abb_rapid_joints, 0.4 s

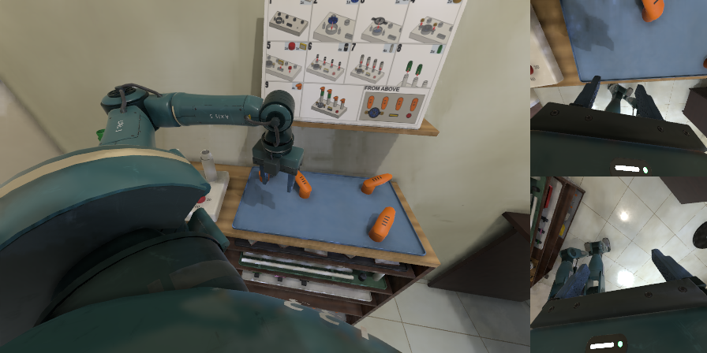R joints 89 92 -67 132 -75 106 -138, 283 -361 257, 0 0 -100, 0 -100 0, 110. L joints 93 80 -88 131 -93 91 75, 349 321 182, 10 5 -99, 41 -91 0, 62. Torso joints 413. Base. Head 49 41. Camera 84 64 529, 49 57 -66, 76 -65 0
T_ROB_R: MoveAbsJ [89.0,92.1,-66.8,132.1,-74.7,106.3,-137.8], vmax, fine, tool0;
T_ROB_R: g_MoveTo 110.0;
T_ROB_L: MoveAbsJ [92.7,80.0,-88.4,130.6,-92.9,91.4,74.7], vmax, fine, tool0;
T_ROB_L: g_MoveTo 61.7;
Set_torso [413.5];
Set_base [0.0,0.0,0.0];
Set_head [49.4,41.3];

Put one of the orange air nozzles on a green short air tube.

T_ROB_R: MoveAbsJ [89.0,92.1,-66.8,132.0,-74.6,106.3,-137.8], vmax, fine, tool0;
T_ROB_L: MoveAbsJ [92.2,58.5,-93.2,118.4,-92.1,88.1,79.1], vmax, fine, tool0;
Set_head [49.3,41.2];
